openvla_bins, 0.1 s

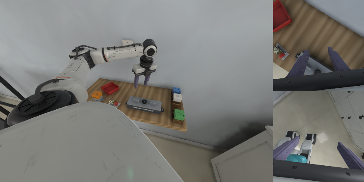R 316 284 54, 0 77 64, 58 52 -63, 128. L 28 -42 621, -12 59 80, 90 -28 34, 62. Base. Head 55 40. Camera 482, 0 -77 -64

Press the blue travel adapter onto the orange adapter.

128 128 128 128 128 128 255 147 127 129 129 140 138 124 128 128 128 128 128
